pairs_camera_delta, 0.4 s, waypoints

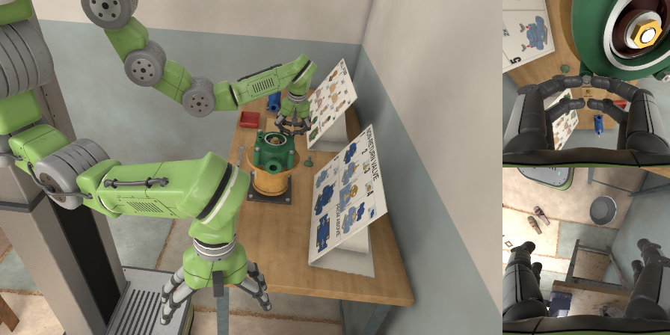R -59 226 562, -5 79 61, 98 -6 17, 126, tips 18 -82 142, 18 82 142, -18 82 142, -18 -82 142. L 143 -130 1175, 0 60 80, -99 -14 10, 9, tips 18 13 130, 18 -12 129, -18 -9 129, -18 9 129. Base. Camera 836, 5 -78 -62

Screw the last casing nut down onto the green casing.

R: position x=+0 y=+0 z=+0 thumb thumb_x=+0 thumb_y=-1 thumb_z=+0 index index_x=+0 index_y=+0 index_z=+0 middle middle_x=+0 middle_y=+0 middle_z=+0 ring ring_x=+0 ring_y=+0 ring_z=+0 | L: position x=+12 y=+7 z=-6 rotation rx=-2.7 ry=+42.1 rz=+33.6 grip=-9 thumb thumb_x=+0 thumb_y=-5 thumb_z=-2 index index_x=+0 index_y=+7 index_z=-3 middle middle_x=+0 middle_y=+5 middle_z=-2 ring ring_x=+0 ring_y=-4 ring_z=-1 | base forward=+0 left=+0 turn_left=+0.0
